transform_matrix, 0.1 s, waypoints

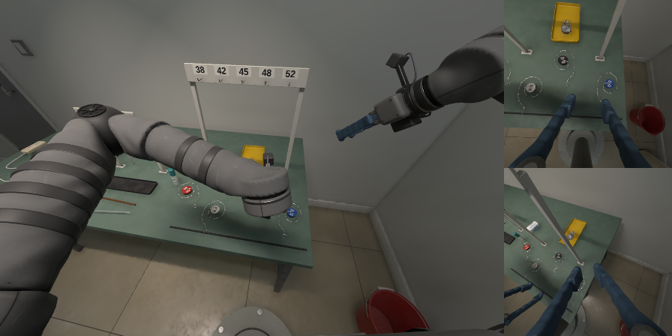R 504 -287 375, 56 25 -79, 40 -91 -1, 24. L 399 -66 189, 47 -13 -87, -29 -96 -1, 52. Camera 102 -3 631, 72 -3 -69, -4 -100 0
right matrix: 0.720 0.405 0.563 0.504 0.315 -0.914 0.254 -0.287 0.618 -0.005 -0.786 0.375; gripper: 0.024
left matrix: 0.835 -0.289 0.468 0.399 -0.257 -0.957 -0.132 -0.066 0.486 -0.009 -0.874 0.189; gripper: 0.052

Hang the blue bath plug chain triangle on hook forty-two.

right matrix: 0.690 0.428 0.584 0.502 0.329 -0.904 0.274 -0.317 0.645 0.003 -0.764 0.403; gripper: 0.027
left matrix: 0.887 -0.153 0.435 0.392 -0.141 -0.988 -0.060 -0.105 0.439 -0.008 -0.898 0.118
